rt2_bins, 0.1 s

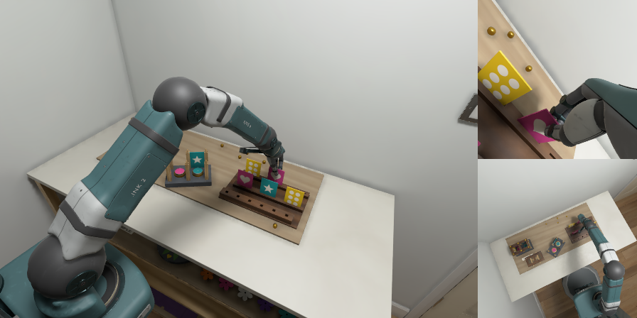R 721 -125 86, 2 -22 -98, 100 9 0, 0, tips 15 40 124, 24 53 125, 7 52 126. Base. Camera -7 -368 724, 69 39 -62, 52 -85 4

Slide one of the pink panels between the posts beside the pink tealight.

0 128 128 135 128 128 128 255 128 128 128 128 128 128 128 128 128 128 128 128
